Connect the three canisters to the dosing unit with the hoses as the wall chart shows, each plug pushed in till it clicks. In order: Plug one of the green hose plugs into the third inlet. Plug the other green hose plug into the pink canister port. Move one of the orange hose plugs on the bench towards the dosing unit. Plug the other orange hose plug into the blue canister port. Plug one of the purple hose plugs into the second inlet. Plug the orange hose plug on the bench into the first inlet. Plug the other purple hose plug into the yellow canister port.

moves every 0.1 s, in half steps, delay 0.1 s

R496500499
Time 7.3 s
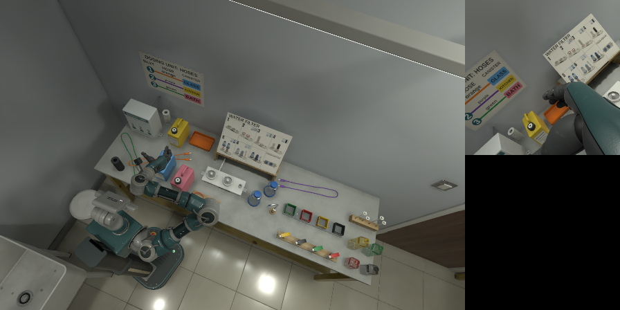C562 R438776396463542583593511536096t515488623i521606624m504606625r487607622l472604602e506775322

Rm500498500
Ri498500500m500481499r500489501l500498501
Ri496500500m500456485r500458494l502476507
Ri495500500m502446462r502437467l506446496
Rm502461457r503451448l507440468
Ri498500500m502484471l505464455
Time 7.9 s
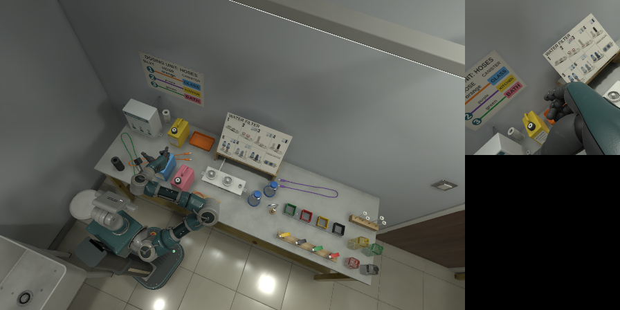C562 R438776396463542583593511536075t515488623i516605624m505552598r489548601l476560605e506775322

Rl501491466
Rm500499494l500501485
Ri500499500m500500495r500501495l500501494
R504500493497496498500t500506501i500494501
R514500483493490496500t500511501i500489501
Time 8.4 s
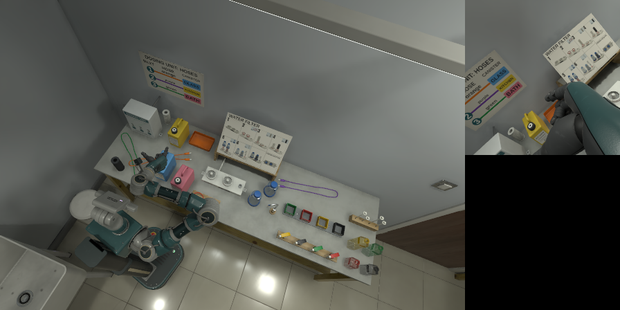C562 R438776396463542583593511536071t515488623i515605624m506543576r490539569l479539561e506775322

R533512469488482492500t500512501i500486498
R545530458482476491500t500511499i500486492
R556550451479470488500t500511493i500487484
R561562447477464487500t500513485i501489486
R564568446477460487500t500510485i501490492
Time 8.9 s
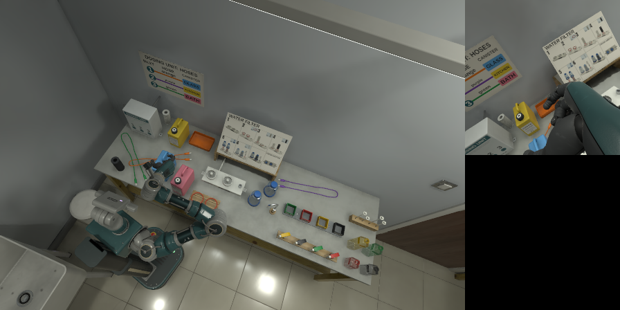C562 R447783387453554570586510550042t515506623i515582616m506544574r490540566l479539559e516785310

R561570447476458489500t500508489i501490497e537582390
R558570448476458489500t501511495i500494499e524574391
R556570448476458489500t501508498i500495500
R550562454481460490500t501503499i500497500
R540552461486464493500
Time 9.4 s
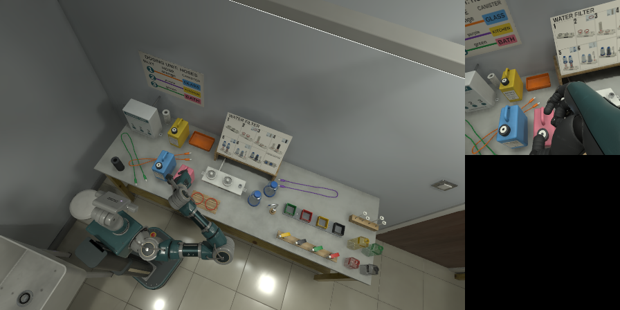C562 R464803371439571534562517576017t516524606i517568608m506543574r490540566l479539559e525809280

R529540471490474493500t500500501i500499500
R520528480493482496500t500503500
R509516489495488497500t499500500i500499500
Rt501505498i501494498m500500499r500500498l500500499
Rt501502500i500499500m500500501r499500500l501500500
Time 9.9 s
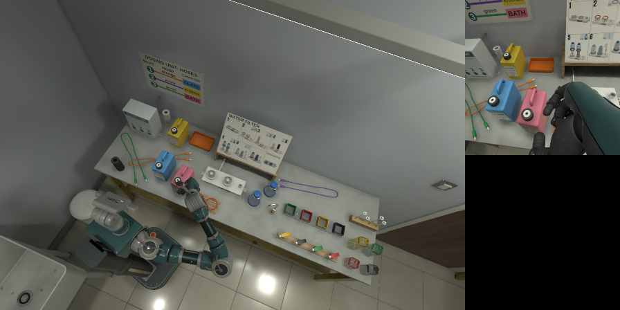C562 R471811364437576517548521585015t516525606i517567608m506543574r490540566l479539559e524813273

Rt501504499i501497499m500500499r500500499
R497500498t500500501i499503501m500500501r500500501l500500501
hold
hold
Ri500501500 B500500504
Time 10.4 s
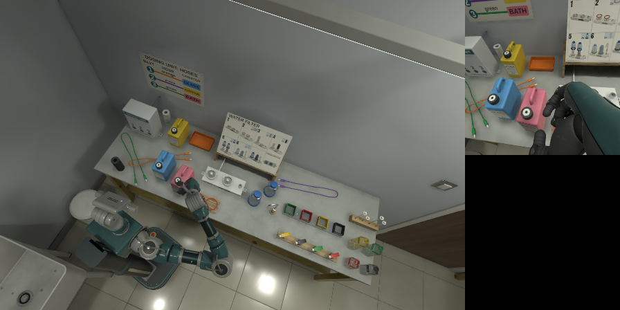C562 R471812364437576517548521585012t517528606i517566608m506543574r490540566l479539560e524813273

R497498501 B501500510
B501499517
B502499524
B502499531
B503499537
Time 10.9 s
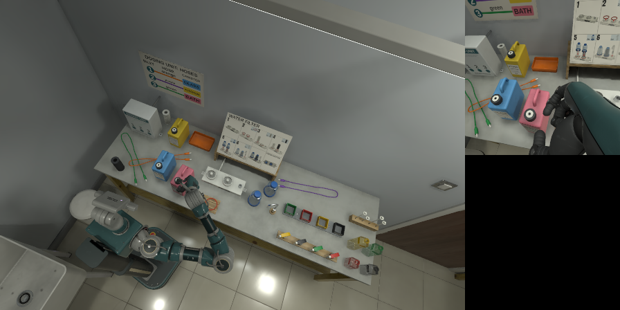C562 R468812367436576514544521587013t517527606i517567608m506543575r490540566l478539560e526813279

B503498543
B504498549
B504498555
B505498560
B505497565
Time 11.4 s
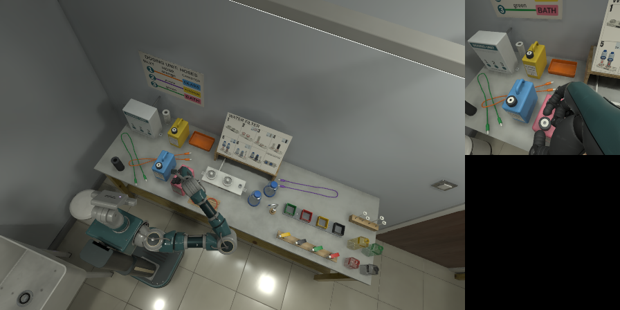C562 R457812380435576503528521594013t517527606i517567608m506543575r490540566l478539560e529813307

B506497570
B506497574
B506497578
B506497581
B506497584
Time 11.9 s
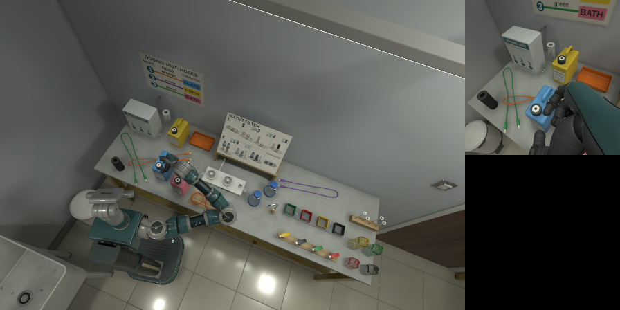C562 R439812393436576487505521598013t517527606i517567608m506543575r490540566l478539560e527813335

B507497586
B507497588
B507497589
B507497590
B507497590
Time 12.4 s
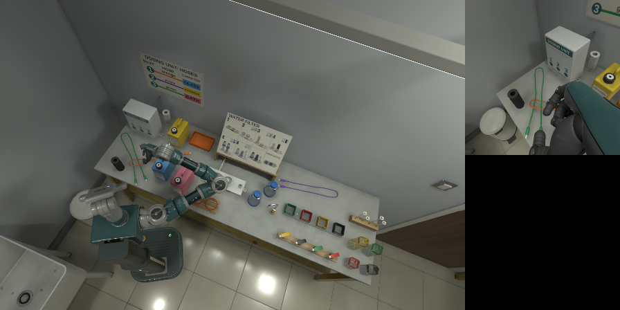C562 R408812404444576467472521594013t517527606i517567608m506543575r490540566l478539560e509813383

B507497589
B507497588
B507497587
B507497585
B506497582
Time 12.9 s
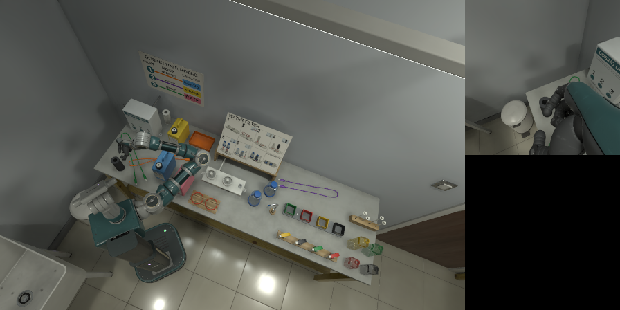C562 R378812404457576451444521580013t517527606i517567608m506543575r490540566l478539560e480813415

B506497579
B506497576
B506498572
B505498568
B504498563
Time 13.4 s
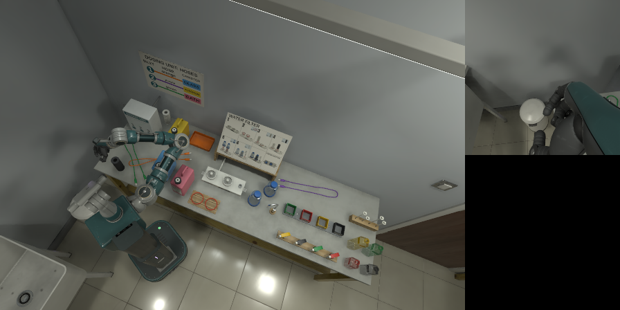C562 R355812397471576442426521564013t517527606i517567608m506543575r490540566l478539560e455813432

B504498558
B504498552
B504498546
B503498540
B503499534
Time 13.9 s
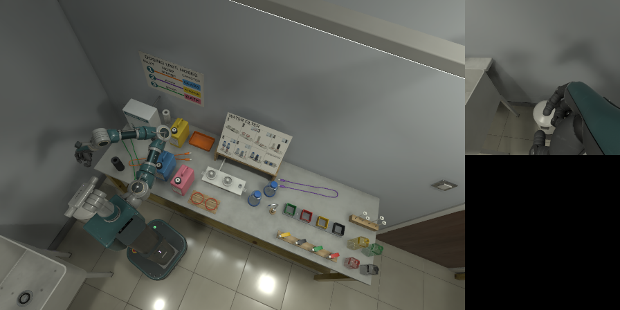C562 R338812388483576437415521548013t517527606i517567608m506543575r490540566l478539560e429813442

B502499527
B501499520
B501499513
B501500507
hold
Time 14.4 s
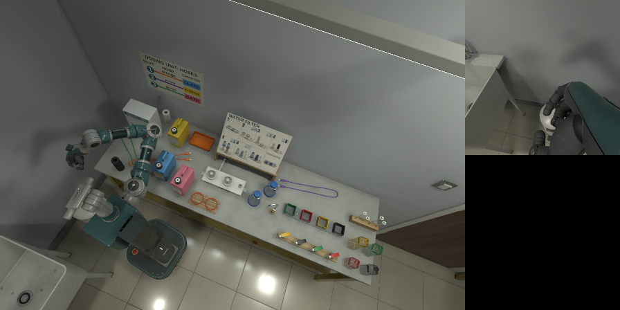C562 R331811382489576436410521539013t517527606i517567608m506543575r490540566l478539560e417813445

hold
hold
R507508504501494498500
R515520514502486497500
R523536527503478495500
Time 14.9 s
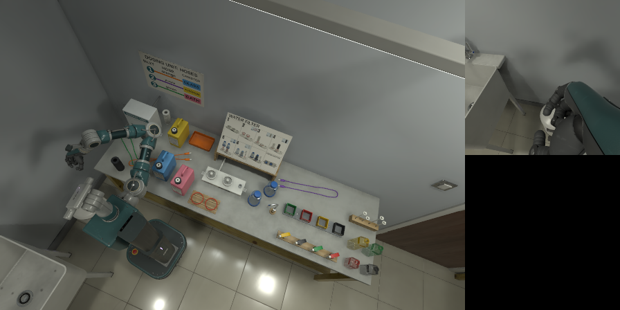C562 R332813383492576436410521537013t517527606i517567608m506543575r490540566l478539560e419814444

R530546534504470493500
R538558544503462492500
R544568550504456493500
R549574554503454495500
R551574553501452498500
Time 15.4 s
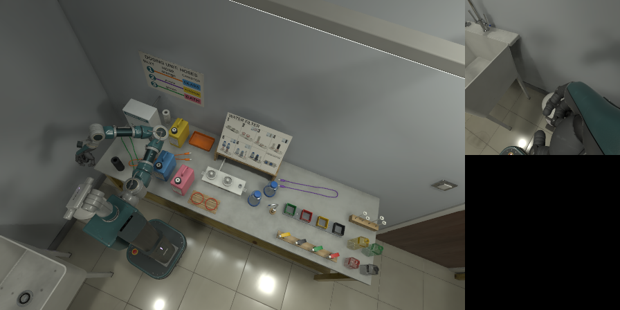C562 R342827394516578439404526508013t517527606i517567608m506543575r490540566l478539560e431819442

R552576551501452503500
R552578551500454507500
R555578551499456509500
R555578551498456511500
R556580549497458515500
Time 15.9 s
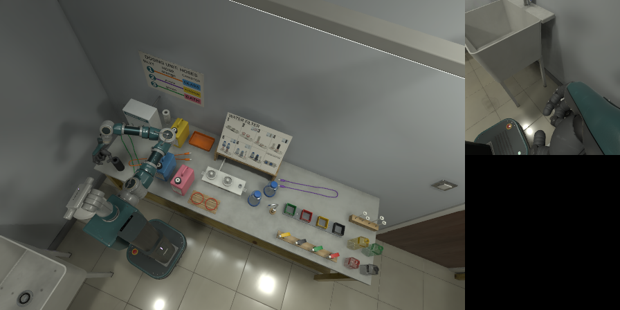C562 R356848409535579449407522470013t517527606i517567608m506543575r490540566l478539560e442819439

R558584550496460517500
R561586550495462518500
R560588547496464521500
R558592543496466521500
R556592539496470521500
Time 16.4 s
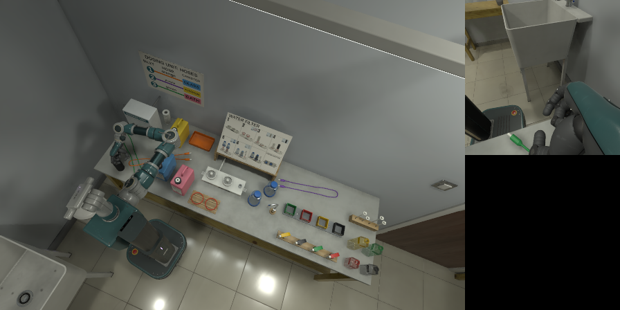C562 R370868421538582458419508442013t517527606i517567608m506543575r490540566l478539560e447818436

R543584529497476519500
R530570520497482515500
R518552509499490509500
R509538504501494506500
R504520501
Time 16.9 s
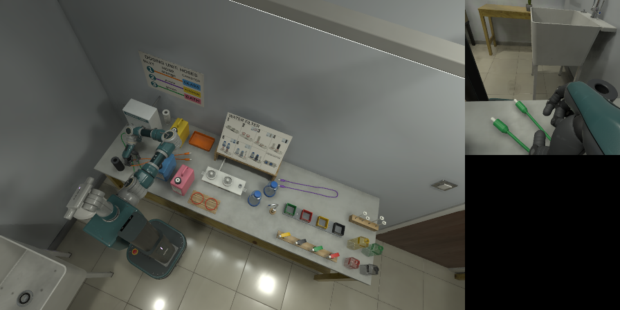C562 R380889429534586462431495428013t517527606i517567608m506543575r490540566l478539560e446820437

hold
hold
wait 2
R501498496
hold
R501498496
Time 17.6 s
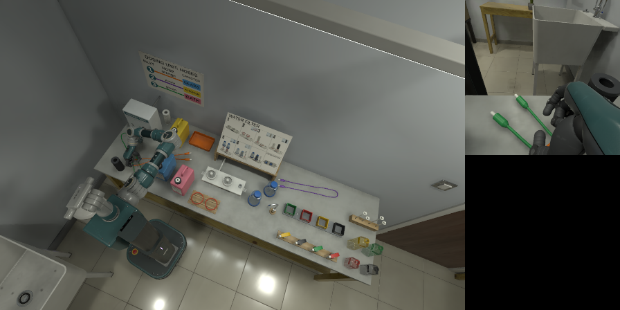C562 R381890429533587463432495427013t517527606i517567608m506543575r490540566l478539560e446820437

R501498496
hold
hold
R507500490
R516502479
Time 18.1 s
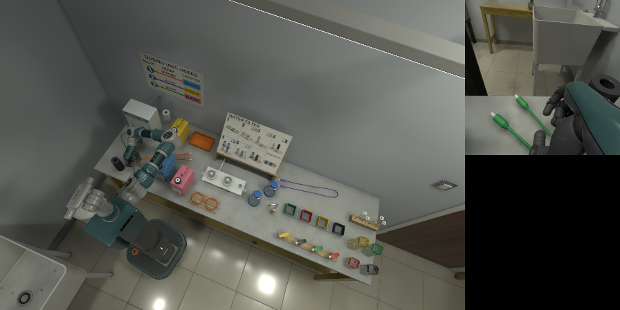C562 R381890428533587463432495427013t517527606i517567608m506543575r490540566l478539560e447820436

R526506467500502500500
R532512462
R536518457
R536524457500502500500
R532532459e518490490
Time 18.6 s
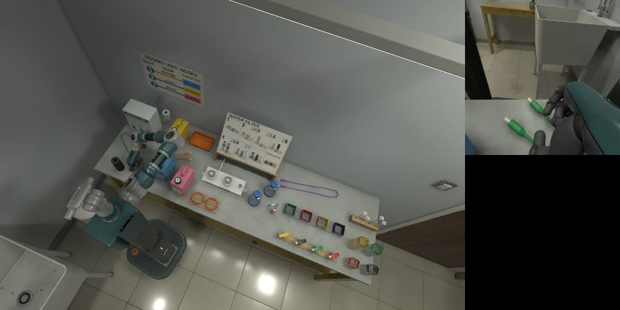C562 R389894419533587463431495428013t517527606i517567608m506543575r490540566l478539560e452814433

R530538462500502500500e512500493
R523544469
R520548477
R513546484
R507538490
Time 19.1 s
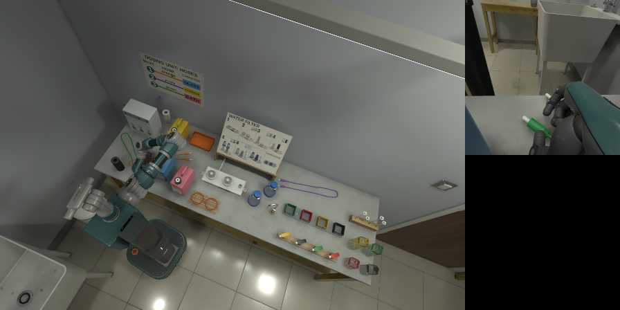C562 R394906412533586462431495428013t517527606i517567608m506543575r490540566l478539560e452816433

R503528495
R499520497
R501514496500500500500t499499501
hold
Rt497498503
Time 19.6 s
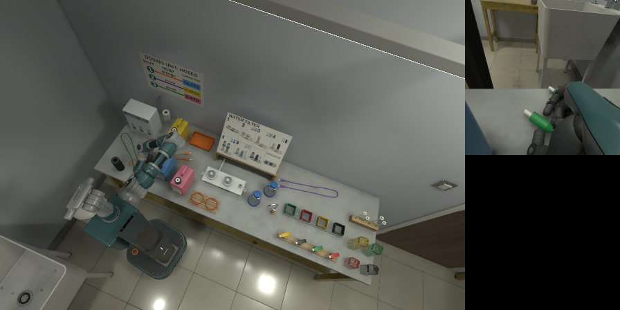C562 R394909412533586462431495428012t520528604i518567607m506543575r490540566l478539560e451817434

Rt496498503
hold
R502506497t495498503i499500501
R502504497t497501503i500498501
R501502496t498502501i501497499m500500499
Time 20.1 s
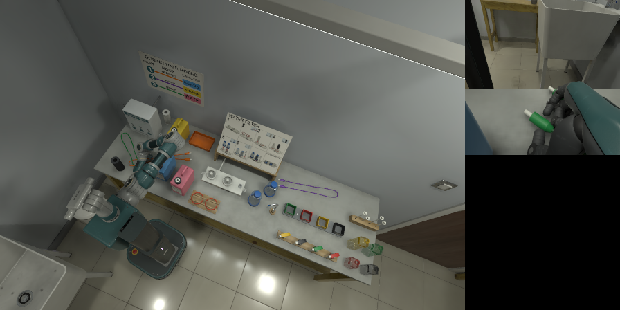C562 R394909412533587462431496428011t519528605i517567608m506543575r490540566l478539560e451817434

R501502496t499512496i502488494m500500497r500500498l501500498
Rt501521491i504481489m500500497r500500497l501500497
Rt501521490i503482490m500500497r500500497
Rt501517493i503486493m500500497r500500497l501500497
Rt501514494i503487494m500500497r500500497
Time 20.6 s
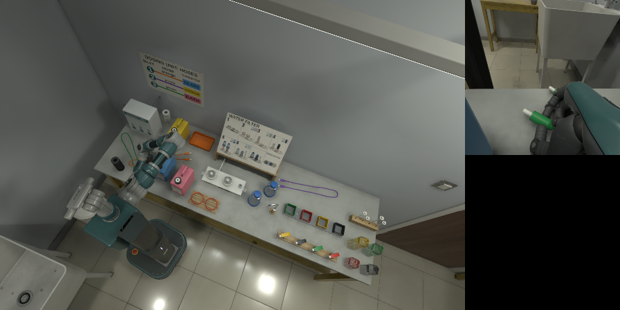C562 R395909412533586462430495428001t519536604i519561606m506543570r490540563l479539557e451817434

Rt501511495i502488494m500500497r500500497l500500498
R499502497t500508497i500490496m500500497r500500497l500500498
Rt500505498i497492497m500500497l500500498
Rt500503499i500494498m500500497r500501497l500501498
Rt500502500i500495498l500501498
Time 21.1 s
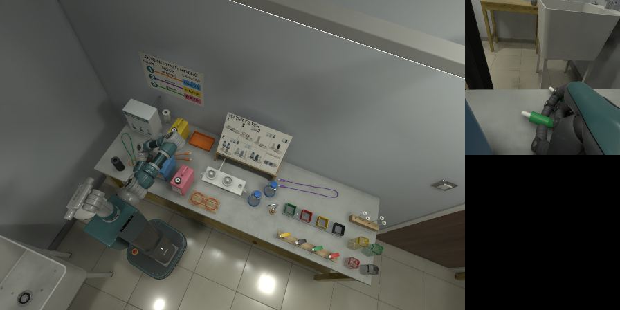C562 R394909412533586462431495428002t518536604i519561607m506544565r490540558l479540553e451817434

Rt500501501i500496499m500501498l500501499
Rt499500501i499497499m500501500r499502500l500501500
Ri500498499m500500502r499501501l500500501
Rt499500501m500500504r500501503l501500502
Rt499502501i500496499m500499504r500500503l501499503
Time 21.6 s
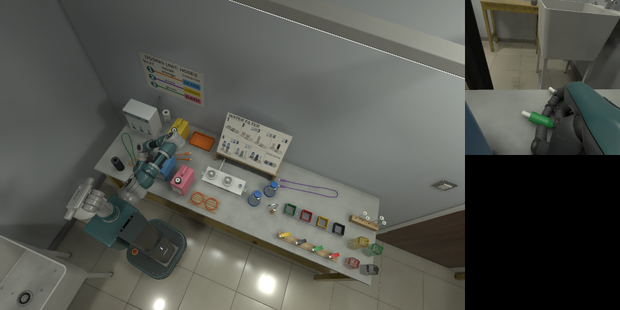C562 R394909412533586462431495428003t519535605i518562608m506544566r490542559l478541553e451817434

R501502498t500509497i502489495m500500503
Rt501517492i504482490m500500501l500500501
Rt502521487i505478485m500501498r500501498l500501498
Ri505479486m500500497
Rm500500497r500501497l500501498
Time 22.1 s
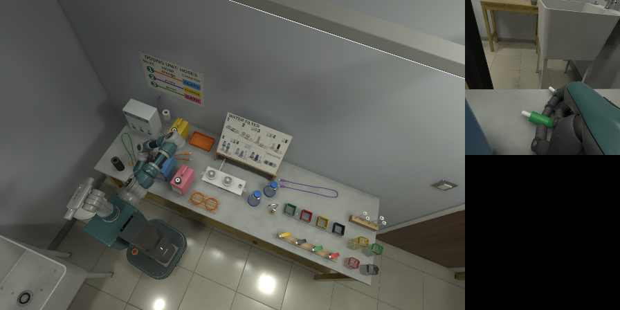C562 R395909412533586462431495428001t519536604i518560607m506544566r490542559l478541553e451817434

Ri505479486m500500497l500501498
Rt502521487m500501498r500501498
hold
R499498497
R499484497
R499466497500498500500
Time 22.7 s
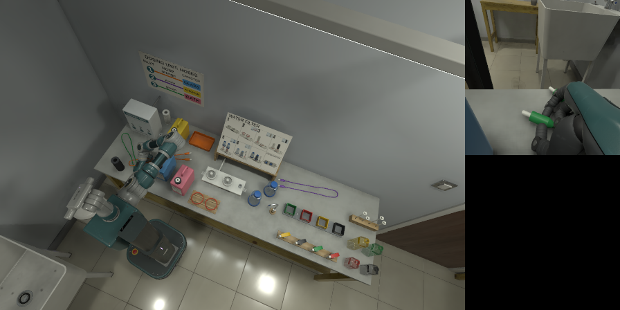C562 R395908412533586462431495428001t518537605i518561607m506545563r490543557l478542551e452816434

R499438502503492502500t502517490i504481489m500500499r500500499l500500499
R499418509505484503500t501513493i503485492m500501498r500501498l500501498
R498408525510474507500t500509496i502489495
R498408539515464510500t501511494i503487493
R497418548520458513500t501514493i503485491r499500500l500499501
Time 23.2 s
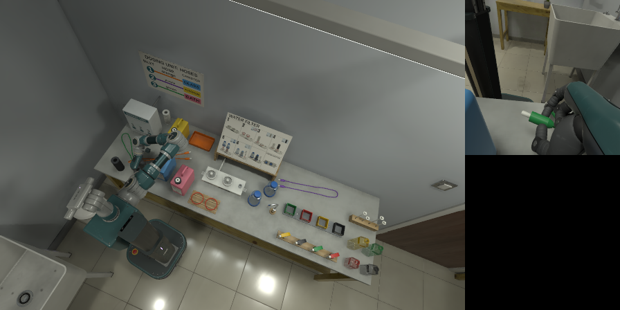C562 R394891416534590472441497419002t518536605i518561608m506546562r490544555l478543550e456811431

R496434550523456513500t502516491i502483489m500499501
R494448549527456510500t502518489i502481487r500499501
R495458547529456510500t503520487i504479486
R495466544529454510500t504521487i504478486l501500500
R495474544532454509500
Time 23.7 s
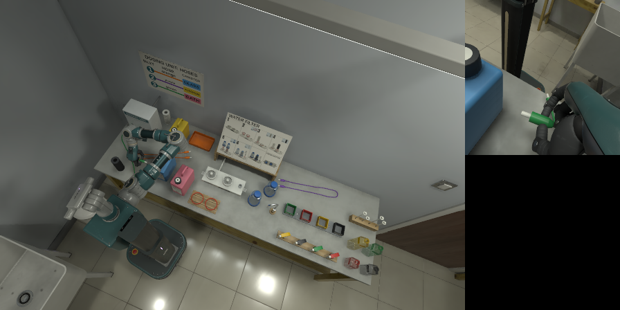C562 R393875432528596509480515403001t518536605i519560607m506545562r490543556l478542551e456811430

R493480543532456509500i504479486
R493484543533458508500t503518490i504482489
R493490543533456508500t502514493i503486492m500501499r500501499l500501499
R495494544533456505500t501510495i502489494
R495500544533456505500t501509496i502490495
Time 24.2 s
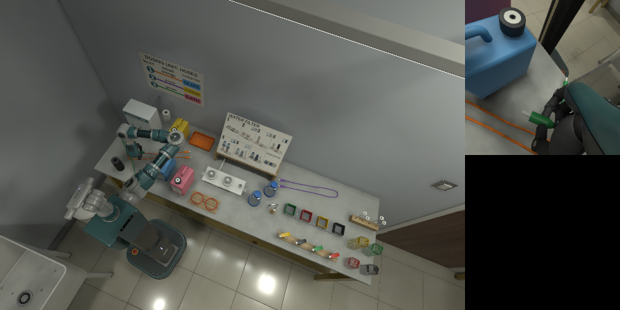C562 R391872445511589545516543411002t518536605i518560608m506546562r490544555l478543550e456812431

R494504546531454504500t501512494i502488494l501499501
R491508549531454501500t502515492i503486492m500499501
R489514553529454500500t502514492
R487522556526452500500t502511495i502489494
R488528559523450498500t503513493i501486492
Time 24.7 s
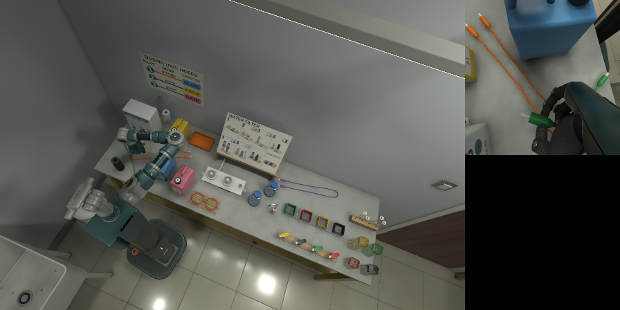C562 R387874460487574566547563438002t518536605i520560608m506545562r490544555l478542550e456811431

R484538564518450495500t503516491i502484490r500499500
R482548567514454493500t503518490i502482489
R482552560509460494500t503520487i502481487
R484550547503470495500t504522486i505479486
R489542528501480496500t503522486
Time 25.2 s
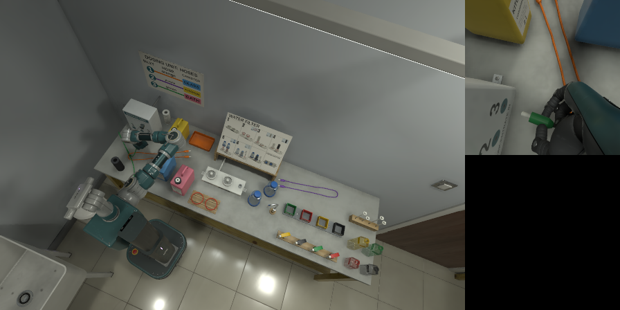C562 R383886476466569564569565467001t518536605i518560607m506545562r490543555l478542551e453813433

R493532517502486497500
R498518506i505478486
R500506500500498500500t502518490i504481489r499501500
Rt501514493i503485492m500501499r499501499l500501499
Rt501510495i502489494
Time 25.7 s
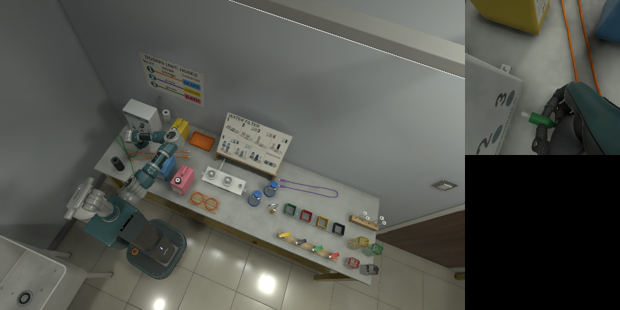C562 R381890479463569562572564472001t518536605i518560608m506545562r490543555l478542551e451814434

hold
Rl500500501
hold
R506504499501502503500
R513508502502502508500m500499501r500500501l501499500
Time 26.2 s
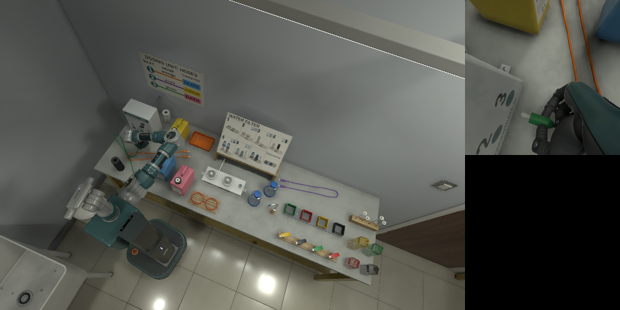C562 R382891479463569562571564472002t517536605i518560608m506546561r489544555l477543550e452814434

R520512506502502511500
R522514510501502513500
R518512512501502510500
R511504512
R507500507
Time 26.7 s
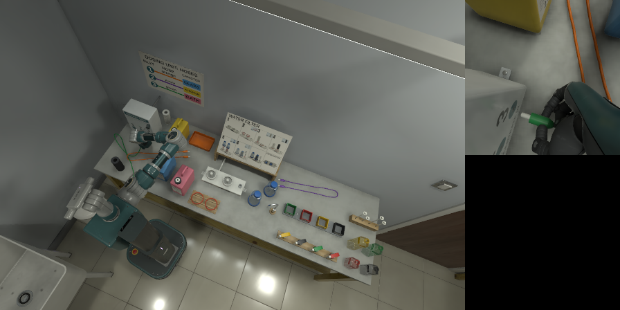C562 R386893482458565564565570472002t517536605i518560608m506545562r490544556l478542550e455810431

hold
hold
hold
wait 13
R500498500
R503498502
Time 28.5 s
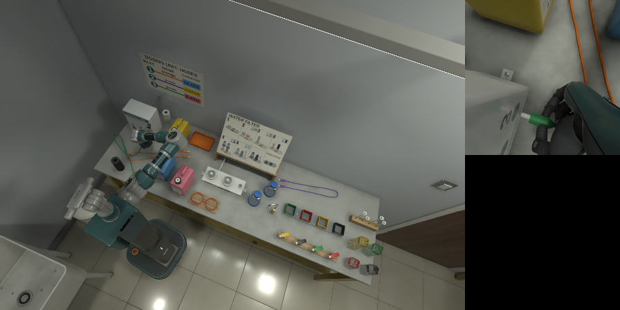C562 R386893482458565564565570472002t517536605i518560608m506545562r490544556l478542550e455810431

R504498505
R506498506
R504498508
R504498508
R503500507
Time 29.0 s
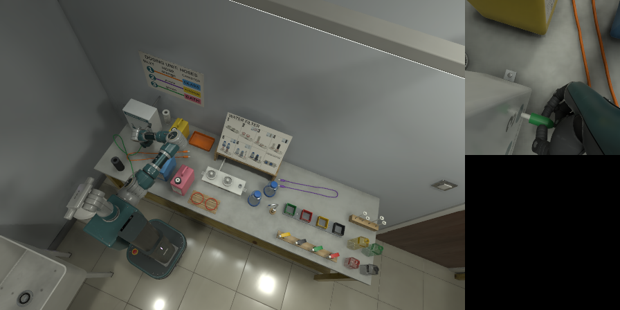C562 R387893484458565564565570472002t517536605i518560608m506545562r490544556l478542550e455810431

R504500505
R506498506t502513494i503486493
R504498505t503515492i504484491
R501500498t503517491i503482489
R498498499500500500500t504518490i504481488
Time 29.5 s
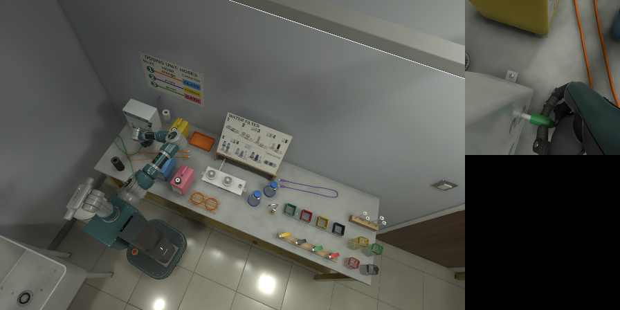C562 R387893485458565564565570472001t516536605i518560608m506545562r490544556l478542550e455810431

hold
R501498498
hold
hold
R501498496t504520488i505480487
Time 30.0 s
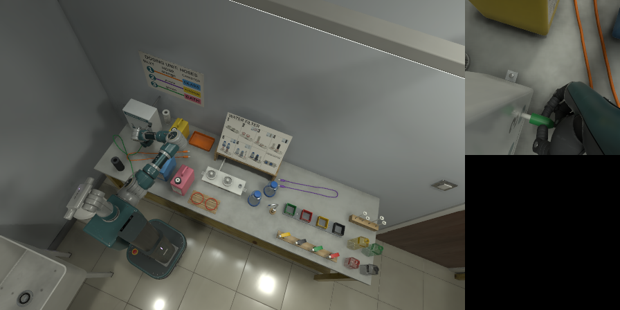C562 R387893485458565564565570471001t517536605i518560608m506545562r490544556l478542550e455810431

R498498492t504522486i505478485
R497498491t504521487i505479486
R497498491t503517491i504483490m500501499r500500499l500501500
R498498492t502513494i502487493l500501499
Rt502510495i502489494
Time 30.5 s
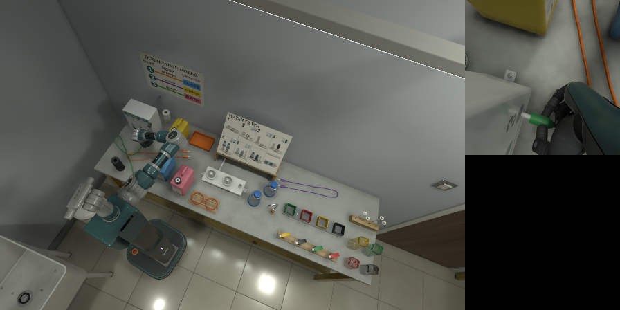C562 R387893484458565564565570471001t517536605i518560608m506545562r490544556l478542550e455810431

Rl501500500
Rm500499501
hold
hold
hold
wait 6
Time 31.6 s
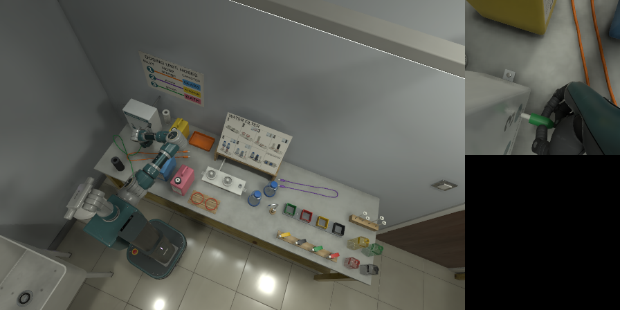C562 R387893483458565564565570471002t517535605i518560608m506545562r490544555l478542550e455810431

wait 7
R501500498
R501502498500502500500
R500504500
R502504501
R502500504
R504498505
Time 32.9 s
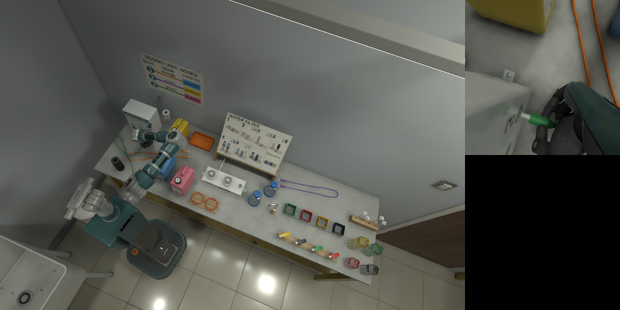C562 R387894484459565564565570471002t517535605i518560608m506545562r490544555l478542550e455810431

R503498507
R503498507
R504498505
hold
Rt502513494i503487493r500500501l500499501
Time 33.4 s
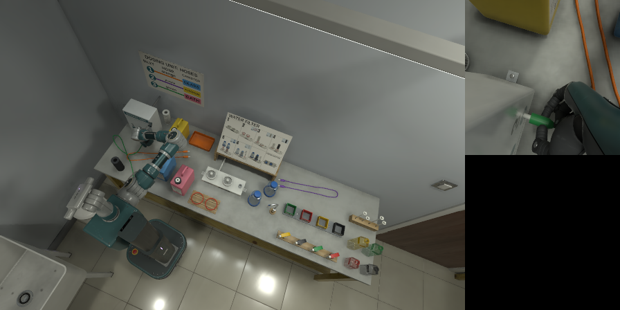C562 R388894485458565564565570471002t517535605i518560608m506545562r490544555l478542550e455810431

R502500501t502516492i503485491
Rt503518491i503482489
Rt503520488i502480486
Rt504522486i503478484
hold
